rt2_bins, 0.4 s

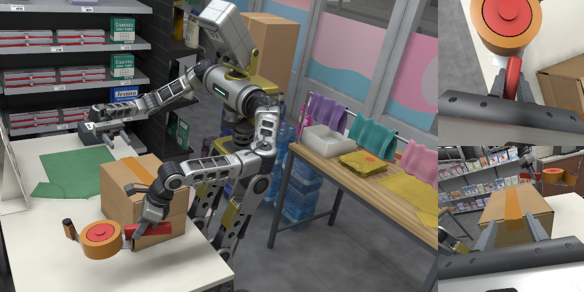R 500 -43 237, -12 98 -18, 99 12 0, 56. L 603 404 199, 36 -18 -92, -44 -90 0, 22. Base. Camera 942 1235 956, -51 -73 -46, -85 52 12

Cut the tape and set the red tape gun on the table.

0 128 128 128 128 128 128 125 129 128 129 128 128 127 255 128 128 128
